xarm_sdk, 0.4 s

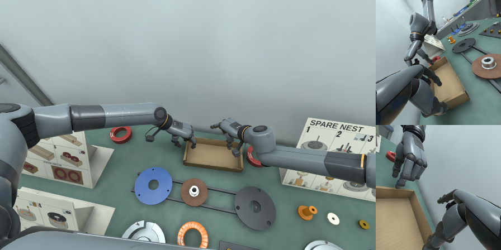R 558 -97 101, 20 14 -97, 77 59 25, 71, tips 17 -13 122, 29 105 124, 6 44 75, -13 40 67. L 502 56 91, -3 -15 -99, -7 99 -14, 27, tips 17 -16 124, 26 -76 125, 6 -44 74, -13 -41 65. Base. Head 6 52. Camera 125 9 718, 61 6 -79, 10 -99 0
right.set_servo_cartesian([558.3, -96.5, 101.0, 165.7, 0.4, 127.1])
right.set_gripper_position(629)
right.move_thumb(17.0, -13.1, 121.8)
right.move_index(28.9, 104.8, 123.9)
right.move_middle(5.6, 44.1, 75.1)
right.move_ring(-13.1, 40.2, 66.5)
left.set_servo_cartesian([502.3, 56.0, 90.5, -171.7, -2.4, -176.2])
left.set_gripper_position(237)
left.move_thumb(16.9, -16.4, 123.9)
left.move_index(26.1, -75.6, 124.7)
left.move_middle(5.6, -43.6, 73.5)
left.move_ring(-13.2, -40.5, 64.5)
base.move(0.0, 0.0, 0.0)
head.move(5.9, 52.1)

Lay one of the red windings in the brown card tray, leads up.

right.set_servo_cartesian([552.0, -126.2, 115.0, 166.3, 0.2, 122.8])
right.move_thumb(17.1, -13.2, 121.9)
right.move_index(28.8, 105.5, 123.9)
right.move_middle(5.6, 44.3, 75.2)
right.move_ring(-13.3, 40.4, 66.0)
left.set_servo_cartesian([502.8, 59.2, 118.2, -170.1, 0.5, -168.0])
left.set_gripper_position(238)
left.move_thumb(16.9, -16.1, 123.9)
left.move_index(26.6, -76.1, 124.7)
left.move_middle(5.6, -43.7, 74.5)
left.move_ring(-13.3, -40.3, 66.0)
head.move(5.8, 51.9)
